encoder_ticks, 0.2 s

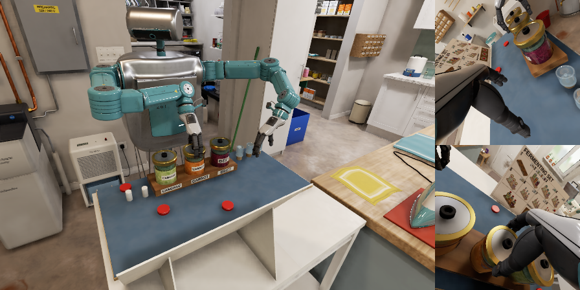R joints 95 13 -93 120 54 -104 116, 405 -7 1041, 1 2 -100, 98 -20 1, 81, tips 7 -2 124, 23 94 126, 5 95 125. L joints 107 56 -114 88 130 -53 -59, 502 261 1024, 0 -1 -100, -27 96 -1, 96, tips 15 13 123, 21 -106 124, 4 -107 125. Torso joints 354. Base. Camera 1086 -331 1480, -74 46 -49, 51 86 4
3124,2192,989,3413,2661,861,3364,81,7,-2,124,23,94,126,5,95,125,3267,2690,753,3054,3523,1446,1374,96,15,13,123,21,-106,124,4,-107,125,354,0,0,2048

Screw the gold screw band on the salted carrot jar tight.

3136,2192,976,3411,2670,876,3370,82,7,-3,124,23,95,126,5,97,125,3266,2689,753,3054,3524,1447,1373,96,15,13,123,21,-106,124,5,-107,125,354,0,0,2048
